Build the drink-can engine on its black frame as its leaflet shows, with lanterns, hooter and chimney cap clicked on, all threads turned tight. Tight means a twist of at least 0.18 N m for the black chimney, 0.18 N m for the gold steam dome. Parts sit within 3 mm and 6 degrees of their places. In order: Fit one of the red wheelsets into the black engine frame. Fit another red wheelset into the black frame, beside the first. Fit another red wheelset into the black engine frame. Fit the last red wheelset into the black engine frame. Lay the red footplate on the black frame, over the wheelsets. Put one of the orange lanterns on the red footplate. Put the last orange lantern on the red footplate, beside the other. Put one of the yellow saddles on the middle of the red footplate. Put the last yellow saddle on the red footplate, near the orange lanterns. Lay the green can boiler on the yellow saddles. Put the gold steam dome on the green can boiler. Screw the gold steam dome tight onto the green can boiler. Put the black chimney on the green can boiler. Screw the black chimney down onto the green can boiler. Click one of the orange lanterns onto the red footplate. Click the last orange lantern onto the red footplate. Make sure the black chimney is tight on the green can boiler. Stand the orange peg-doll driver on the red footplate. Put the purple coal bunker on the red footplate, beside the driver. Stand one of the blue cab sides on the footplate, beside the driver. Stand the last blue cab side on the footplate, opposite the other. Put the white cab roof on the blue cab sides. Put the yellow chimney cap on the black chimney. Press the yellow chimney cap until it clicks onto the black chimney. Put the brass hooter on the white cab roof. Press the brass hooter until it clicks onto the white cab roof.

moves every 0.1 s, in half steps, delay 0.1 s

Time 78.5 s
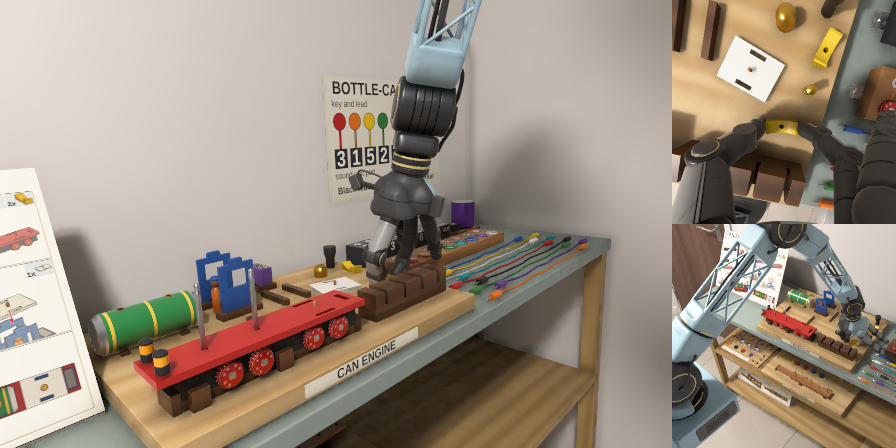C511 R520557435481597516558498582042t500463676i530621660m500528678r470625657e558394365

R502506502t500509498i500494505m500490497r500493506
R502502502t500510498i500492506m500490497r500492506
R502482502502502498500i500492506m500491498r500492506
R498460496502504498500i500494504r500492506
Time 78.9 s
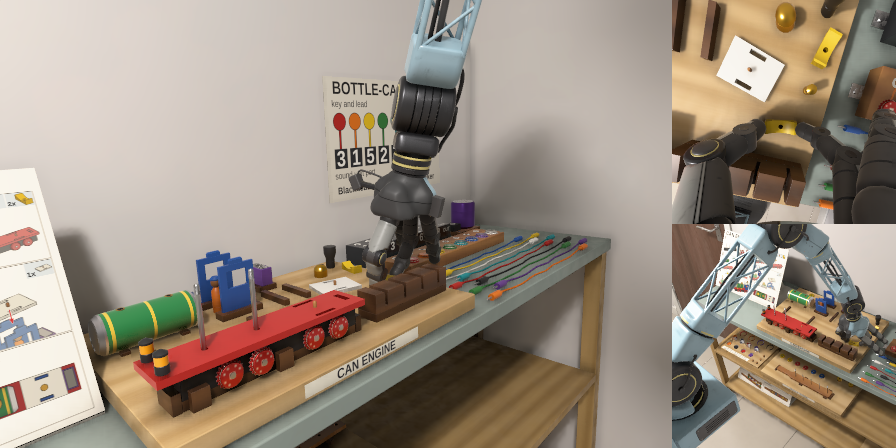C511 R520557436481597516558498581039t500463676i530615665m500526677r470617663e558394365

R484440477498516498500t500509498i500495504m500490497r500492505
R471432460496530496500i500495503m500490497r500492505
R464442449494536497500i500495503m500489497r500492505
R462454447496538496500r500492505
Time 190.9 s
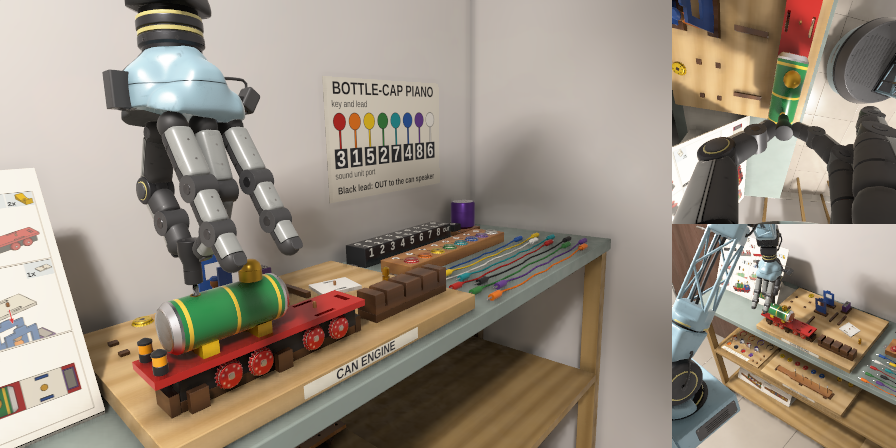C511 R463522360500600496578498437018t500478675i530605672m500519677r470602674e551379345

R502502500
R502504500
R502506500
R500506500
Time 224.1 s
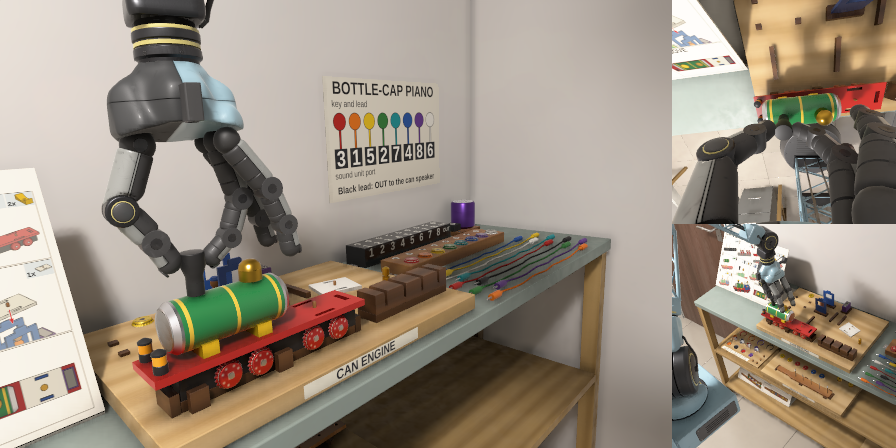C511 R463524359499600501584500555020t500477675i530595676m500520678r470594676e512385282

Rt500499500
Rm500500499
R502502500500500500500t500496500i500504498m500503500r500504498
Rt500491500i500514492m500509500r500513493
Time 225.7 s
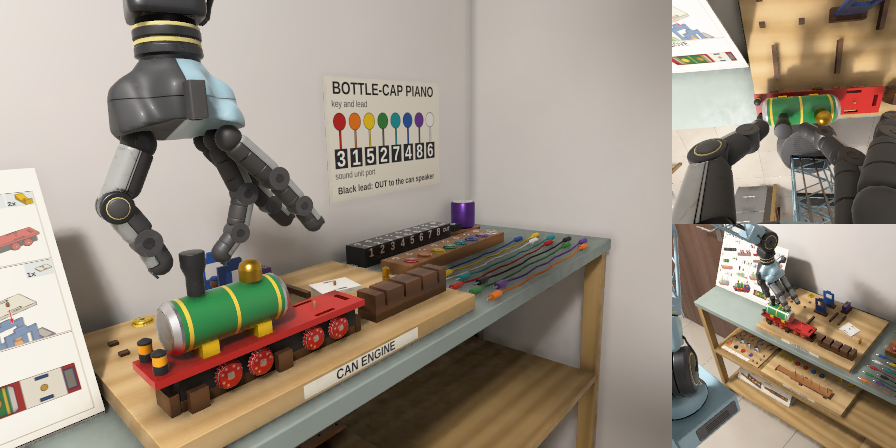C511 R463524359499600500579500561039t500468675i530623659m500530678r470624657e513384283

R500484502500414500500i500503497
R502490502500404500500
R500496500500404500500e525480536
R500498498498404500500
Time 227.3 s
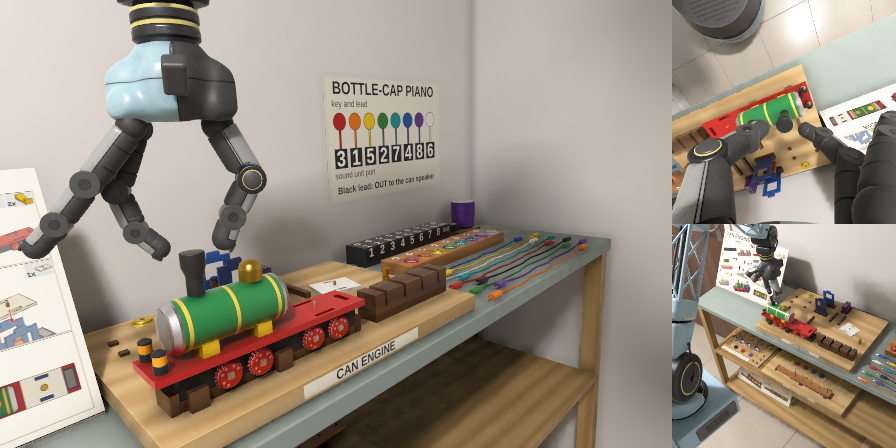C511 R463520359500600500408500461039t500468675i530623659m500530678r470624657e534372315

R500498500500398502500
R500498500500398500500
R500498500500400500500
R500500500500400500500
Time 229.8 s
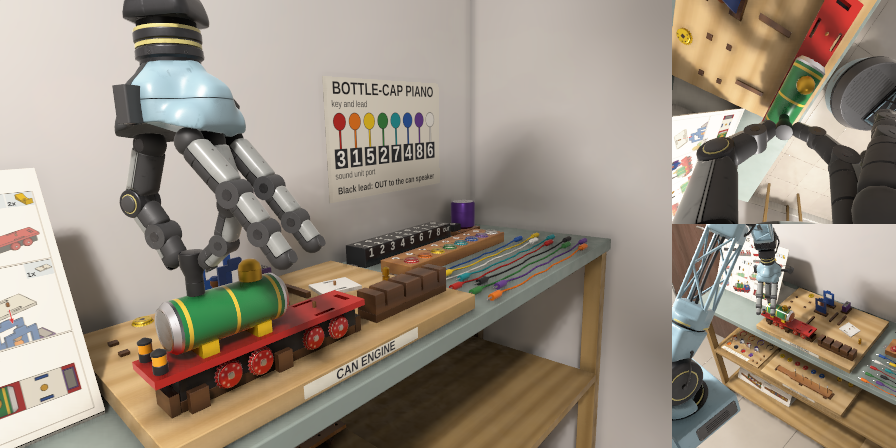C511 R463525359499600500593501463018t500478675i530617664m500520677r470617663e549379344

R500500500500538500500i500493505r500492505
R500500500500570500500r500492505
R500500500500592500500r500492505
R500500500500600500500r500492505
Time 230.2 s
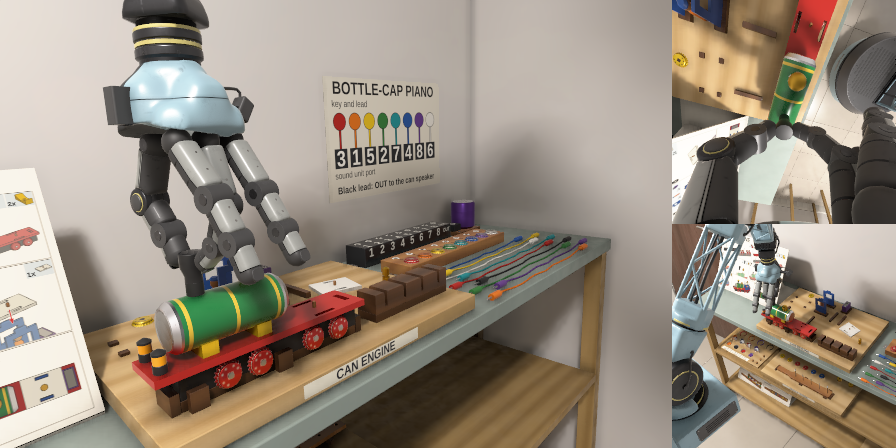C511 R463525359499600500578501438018t500478675i530608670m500520677r470608670e548378342

R500502500500602500500r500492504
R500502500500602500500
R500502500500602498500
R500502500500602498500r500496501
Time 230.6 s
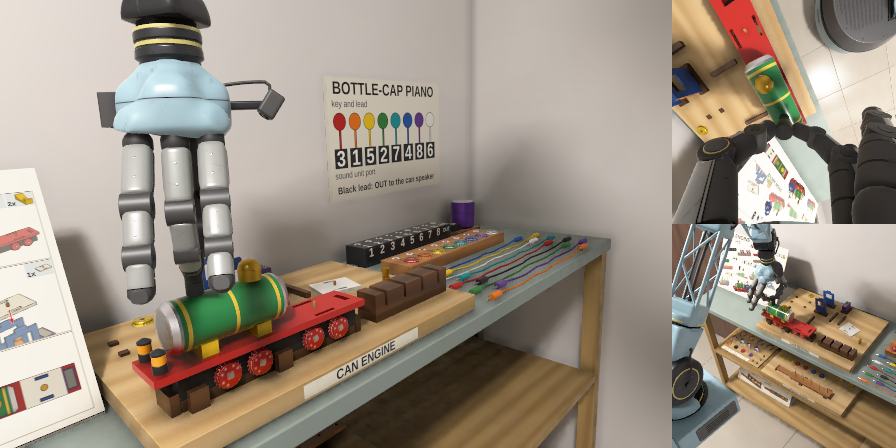C511 R463525359499600500514500401018t500478674i530608670m500520677r470598675e543376333

R500502502500602500500
R502502500500602500500
R502504500500602500500
R502504502500602498500
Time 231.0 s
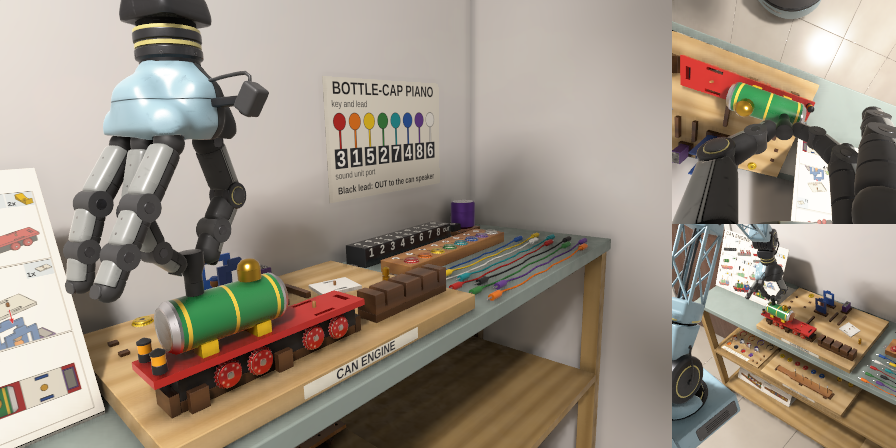C511 R463525359499600500441499419018t500479674i530608670m500520677r470594676e538374325

R502504502500602498500
R502504502500602500500
R502504502500602500500e472502454
R502504502500602498500
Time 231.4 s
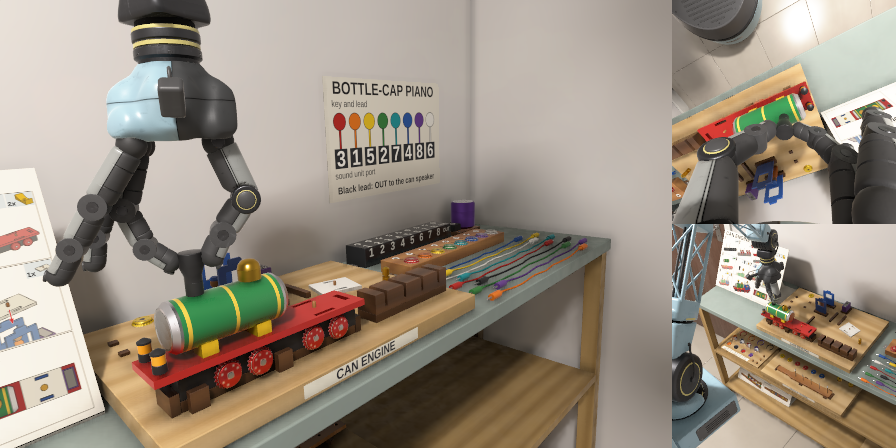C511 R463524359499600500402499483018t500479674i530608670m500520677r470594676e533374316

R502504502500602498500
R502504502500602500500
R504506502500602500500
R504506504500602498500
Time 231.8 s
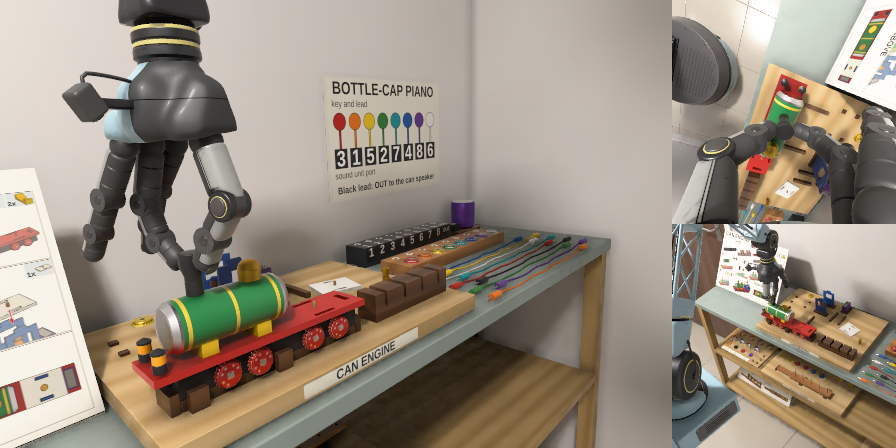C511 R463524359499600500417499556018t500479674i530608670m500520677r470594676e527375307

R504506504500602498500
R504506504500600498500e470516456
R504506502500598500500
R504506502500598500500
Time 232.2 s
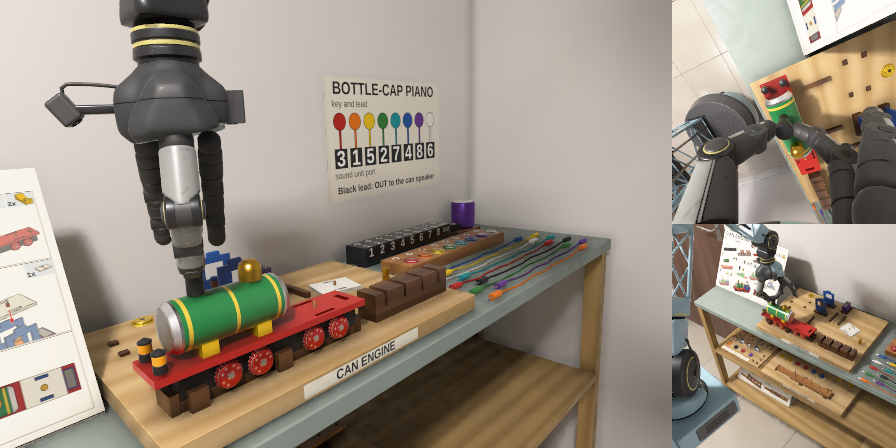C511 R463524359499600500478500598018t500479674i530608670m500520677r470594676e522377298

R504506502500598498500
R504506502500598498500
R502506504500598498500e469526458
R504506502500594500500
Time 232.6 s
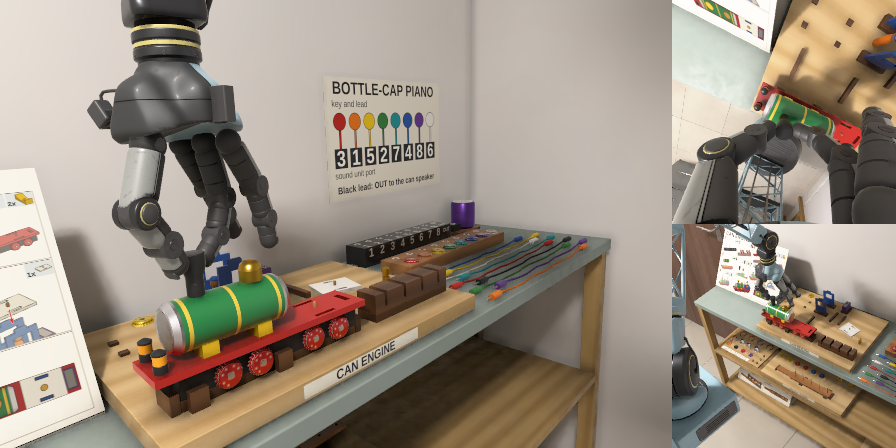C511 R463524359499600500550500587018t500479675i530608670m500520677r470594676e517380290

R502506502500564500500
R502506502500526500500
hold
hold
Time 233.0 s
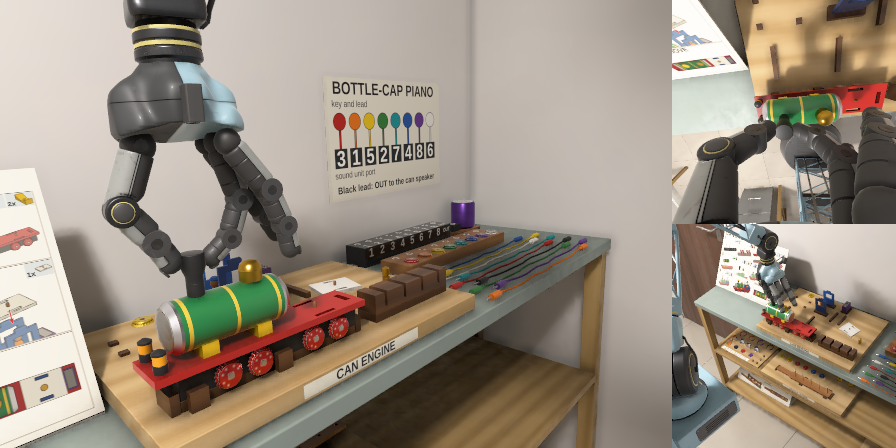C511 R463524359499600501584501555018t500479675i530608670m500520677r470594676e513384284

R504506502498526498500
R504506502498550498500
R502506502500538500500
hold
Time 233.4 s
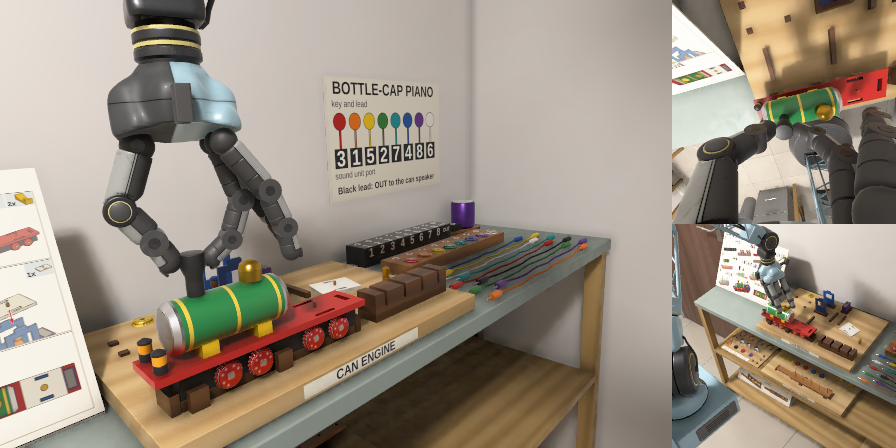C511 R463524359499600500592501538018t500479675i530608670m500520677r470594676e512385282

hold
R502506500500538498500e484518481
R504506500500570498500
R502506500500554500500
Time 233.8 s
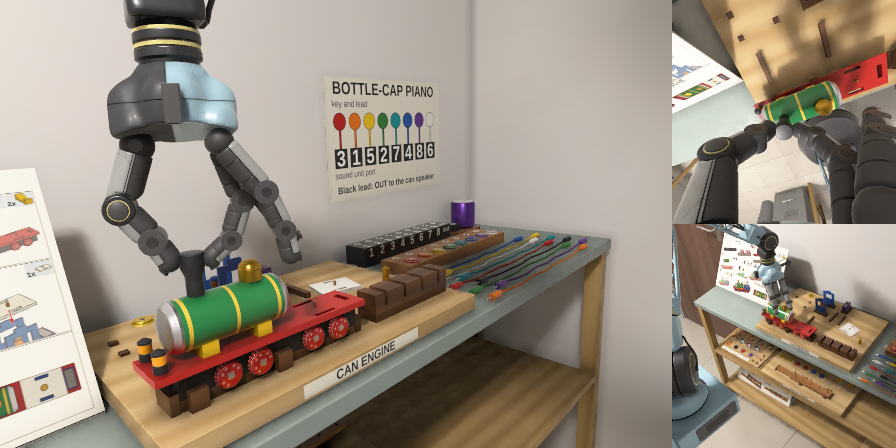C511 R463524359499600500597501523018t500479675i530608670m500519677r470594676e510387280

hold
R502506502498504500500
hold
hold
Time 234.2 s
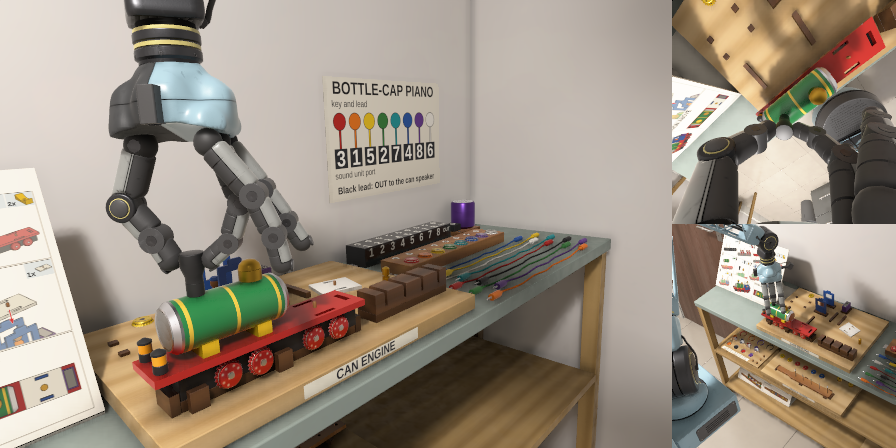C511 R463524359499600500600501499018t500479675i530608670m500520677r470594676e509389277

R504506500500528500500
R502506500500554500500
R502506500500542500500
hold
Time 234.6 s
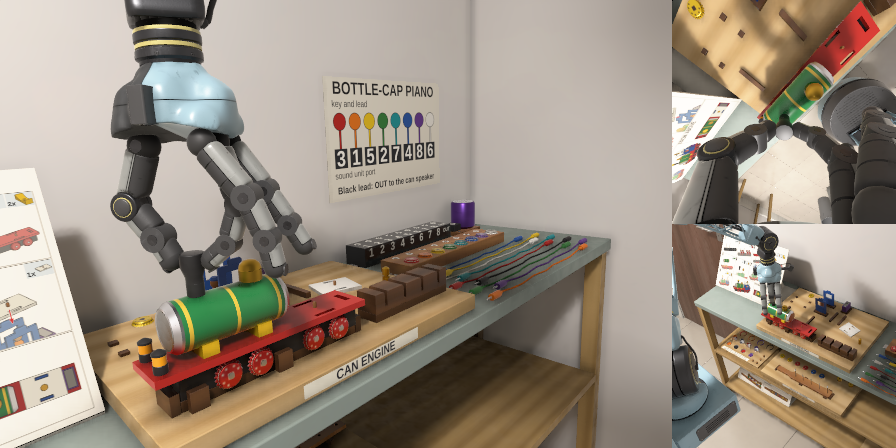C511 R463524359499600500598501479018t500479675i530608670m500520677r470594676e507390275

hold
R502506500500520500500e489514489
R502506500500536498500
R500506498500528498500
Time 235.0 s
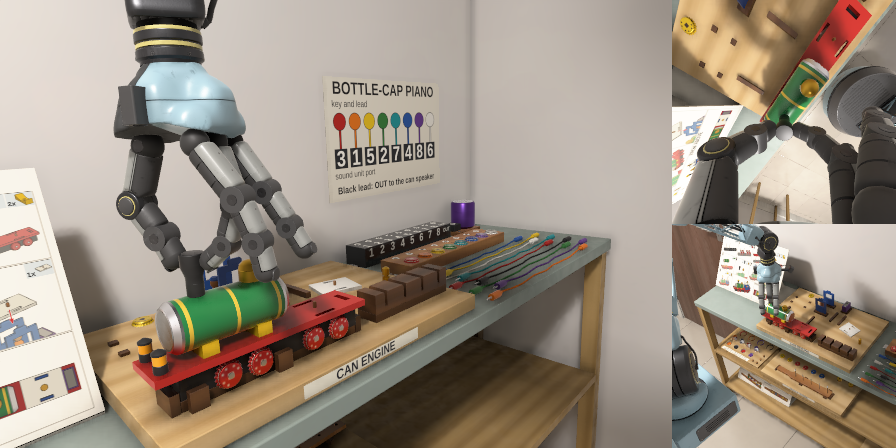C511 R463525359499600500595501468018t500479675i530608670m500520677r470594676e506391274

hold
hold
R500506498498520500500
R500506498498536500500
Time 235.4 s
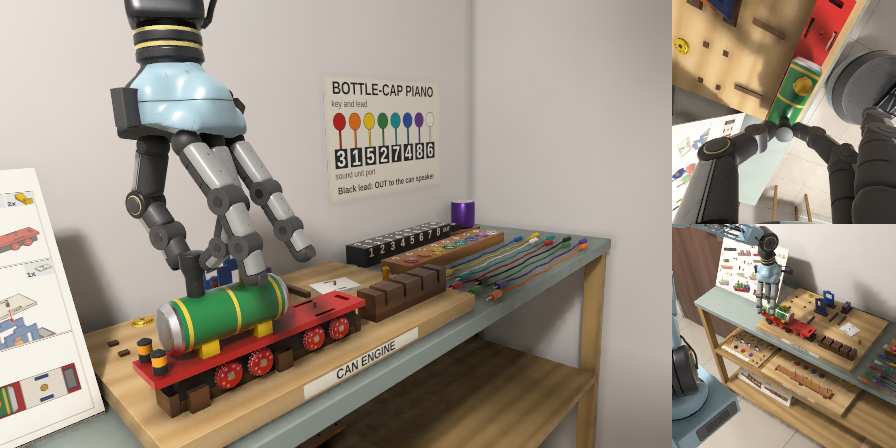C511 R463525360500600501590501456017t500479675i530608670m500519677r470594676e505393272

R498506496500526500500
hold
hold
hold
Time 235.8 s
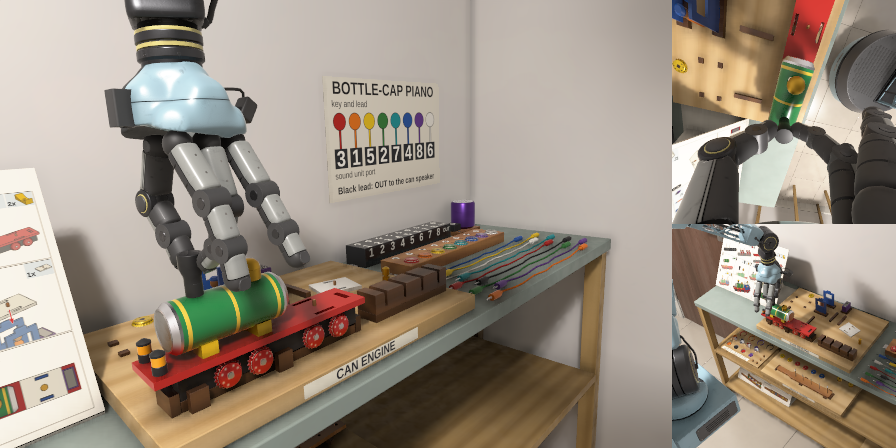C511 R463524360500600501581501442016t500480674i530608670m500519677r470594676e504395271

Rt500518492m500471487
Rt500506498m500489497
Rt500499500m500500501
Rm500501500
Rt500499500
Rt500499500m500499499
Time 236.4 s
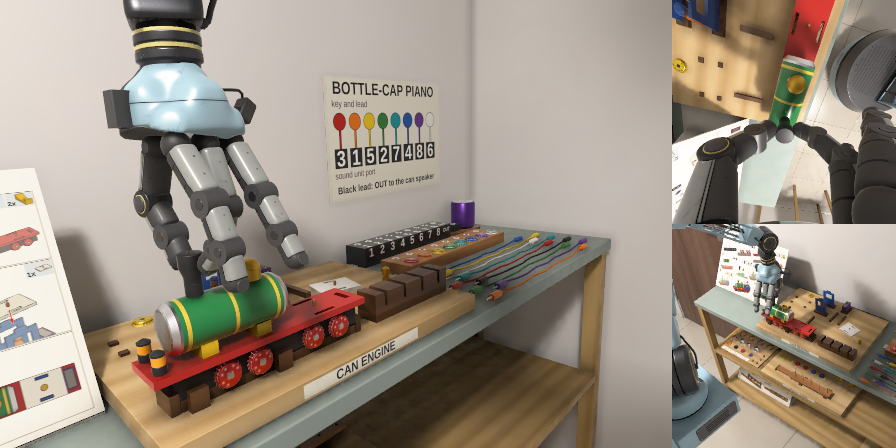C511 R463525359500600500581501442021t500478675i530608670m500523678r470594676e504395270

Rt500497500i500502499m500500499r500504498
Rt500496500m500502499
Rt500496500
Rt500498500
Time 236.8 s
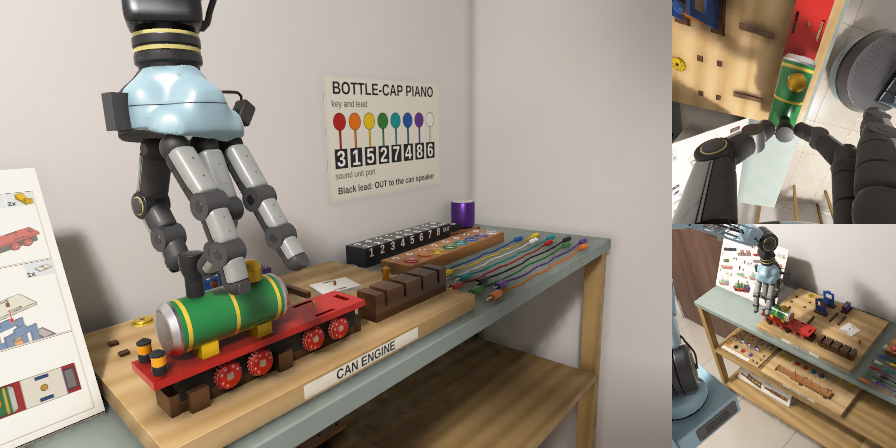C511 R463525359500600500581501442026t500475675i530609670m500524677r470597674e504395270

R502494500i500505497m500501500r500507497
R502470500t500499501i500506496m500501501r500517491
R502450500t500498501i500506495m500502501r500516490
R502460500i500508493r500515490
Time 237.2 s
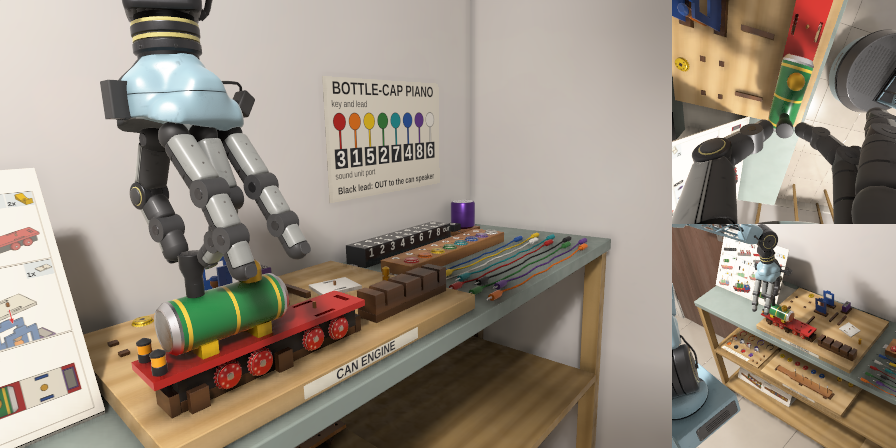C511 R463521359499600500581501442029t500473675i530612667m500525677r470609669e505394270

Ri500509492r500512491
Rt500499500i500509492
Ri500506495r500505496
R498498498500502500500t500501500i500504497m500499500
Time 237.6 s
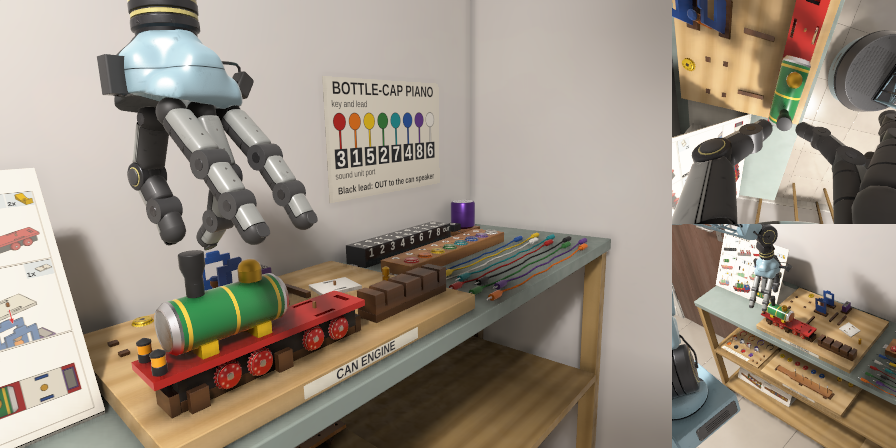C511 R463518359500600500581500442031t500472676i530622659m500526678r470623659e507391269

R483500485500506500500t500505500m500496500r500501499
R465506471500510500500
R455528464500520502500t500505500m500496500e478534472
R455550468500526502500t500505500m500496500
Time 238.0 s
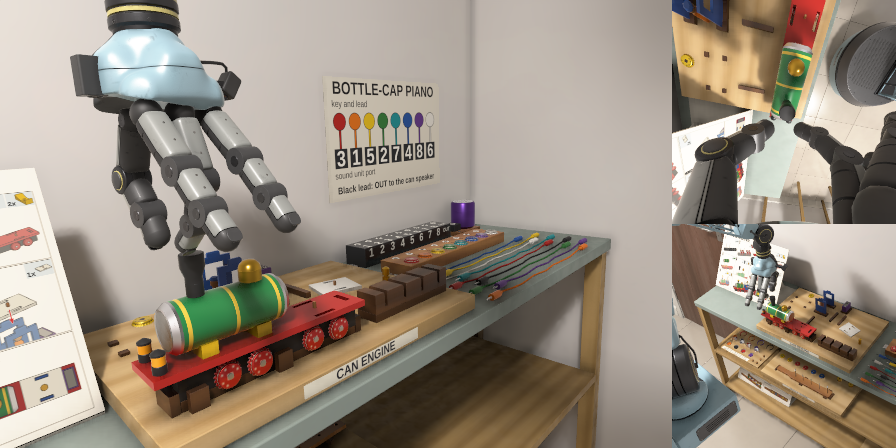C511 R458519355499600500578501437024t500475676i530625656m500523678r470622659e506392267

R465568485500522500500t500505500m500496500
R476570502500512500500t500505500m500496500
R489560511t500504500m500496500
R495544508t500504500m500496500
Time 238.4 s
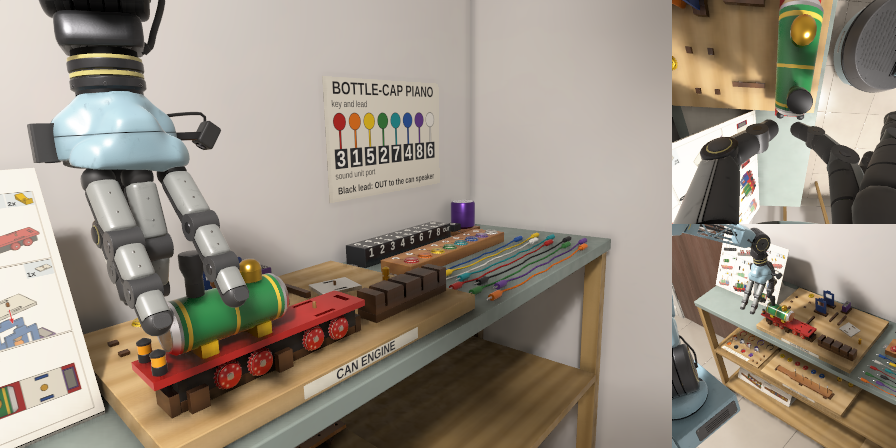C511 R451533353500600500569500427014t500481676i530625657m500518678r470622660e499403265

R498522504t500504500m500496500
Rt500504500m500496500
Rt500504500m500496500
Rt500504500m500496500
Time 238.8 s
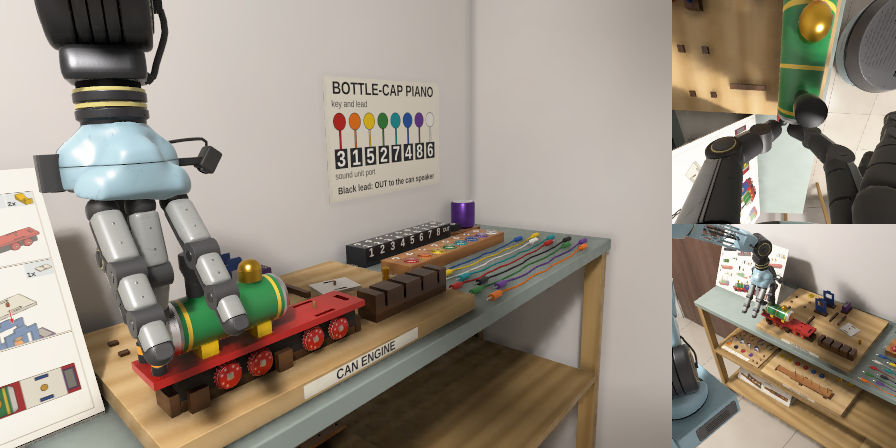C511 R451537353499600500569501427005t500485676i530625657m500514678r470622660e497407267

Rt500504500m500496500
R500502500t500504500m500496500
R500508502m500496500
R500512502t500503499i500499501m500495498
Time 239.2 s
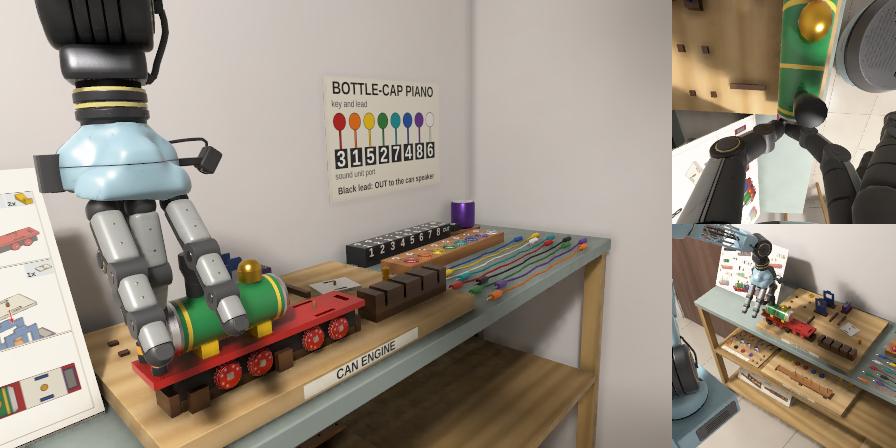C511 R451537353499600500569501427000t500489676i530625657m500510678r470622660e497407267

R500514502t500506497i500493506m500491496r500497503
R502514500t500504499m500495498r500495504
R502514500t500503499i500492506
R500512500i500493506
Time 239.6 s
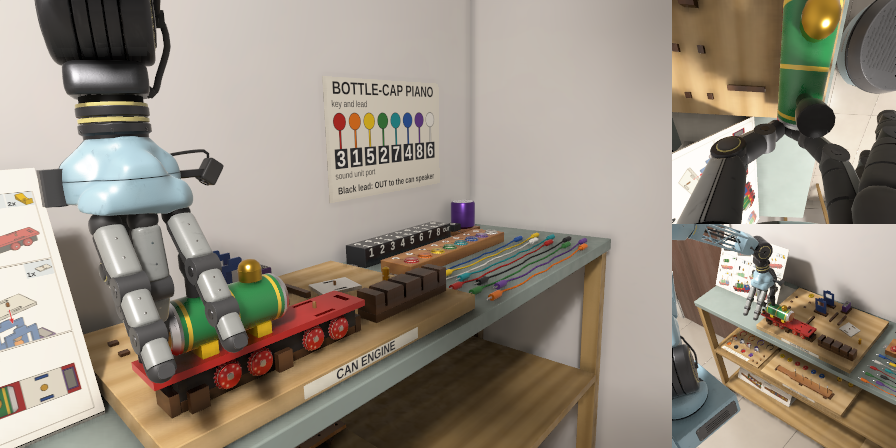C511 R451540353499600500569501428000t500490676i530619662m500509678r470618663e496408268

R500514500t500505498i500495504m500493497r500499501
R500520500i500498501e492516501
Ri500504497r500501499
R500514500i500508494r500503497
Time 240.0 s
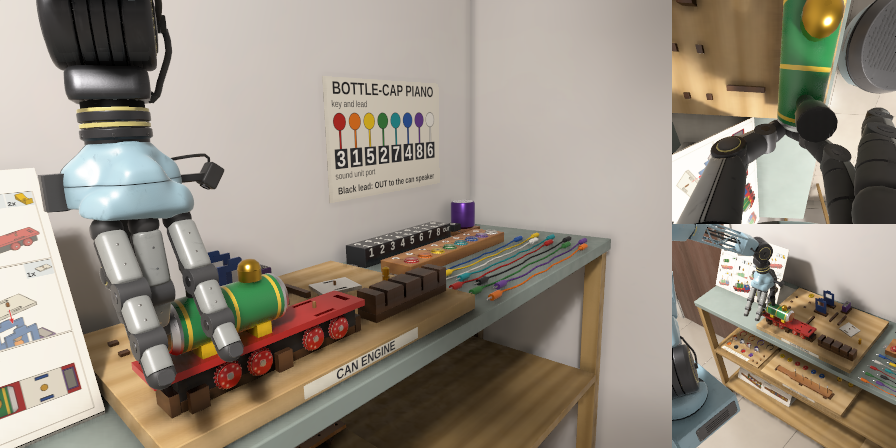C511 R451541354499600500569501428000t500491675i530611668m500510677r470617664e495409268

R502502500
R502488500
R502476500
R500468500i500501499
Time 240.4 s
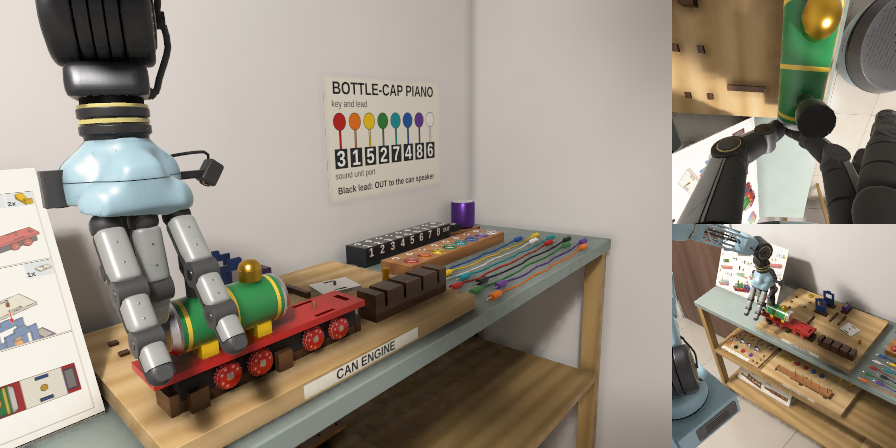C511 R451540354499600500569501427000t500490675i530619662m500509678r470615666e496409268

R500478500t500505498m500491497
Rt500506497i500500499m500490496r500505496
R500500500t500507497i500498501m500489495
Rt500508497i500496503m500488495r500504497
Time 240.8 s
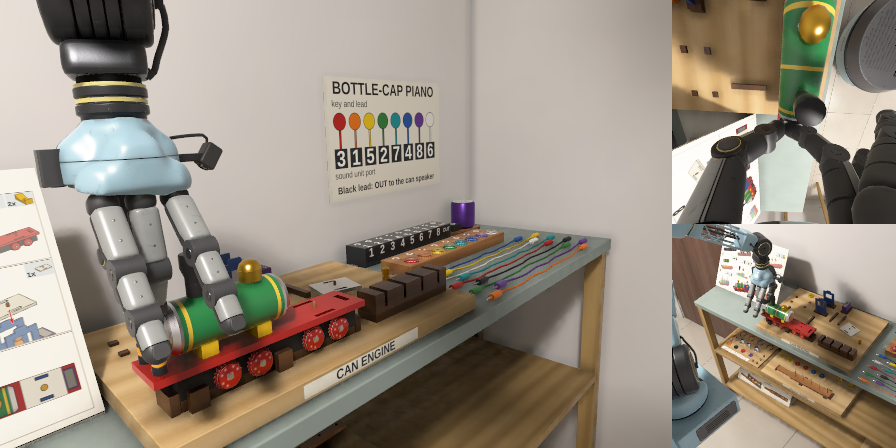C511 R451536354499600500569501427000t500490675i530619662m500509678r470615665e497406267

R502496500i500495504m500487494r500502498
R504484496498496500500t500506498i500492506m500490496r500498502
R509472491498490500500t500501499i500492505m500497499r500495504
R522478476500484500500i500493504r500495504
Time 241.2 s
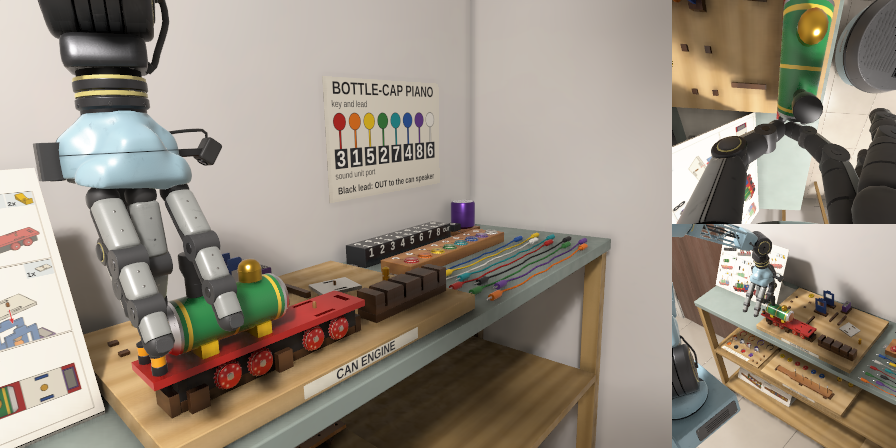C511 R451534353499600500570500429000t500490676i530612667m500509678r470616664e498405267

R533496465500480500500t500501499i500497502r500499501e520472472
R528518470500482500500i500501500r500502498
R515530485500488500500i500502499
R506524496500494500500r500503498
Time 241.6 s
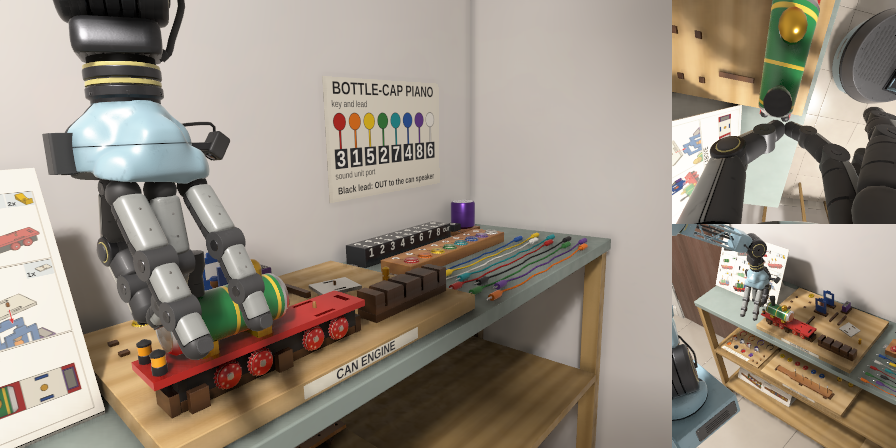C511 R457534347499600500579501439000t500489676i530609669m500509678r470613667e501400263

Ri500501499
Rm500497499
hold
R500502500
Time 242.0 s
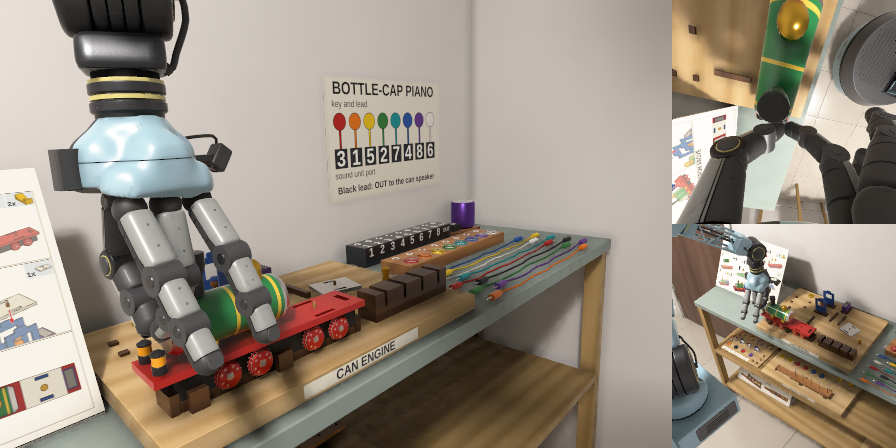C511 R457536347499600500580501440000t500489676i530610668m500509678r470614666e501400264

R500508500
R500514500
R500514500
R500512500
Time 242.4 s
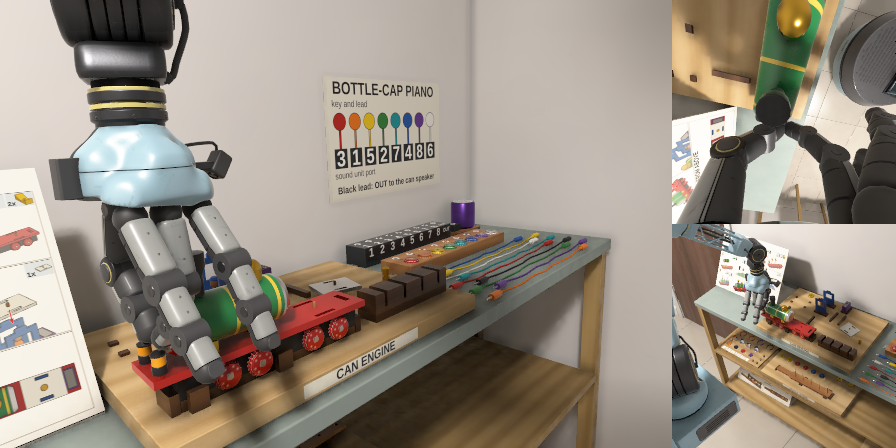C511 R457539347499600500580501440000t500489676i530610668m500509678r470615665e500401264

R500510500
R500510500
R500510500
R502512500t500504498i500502499m500494497r500503498
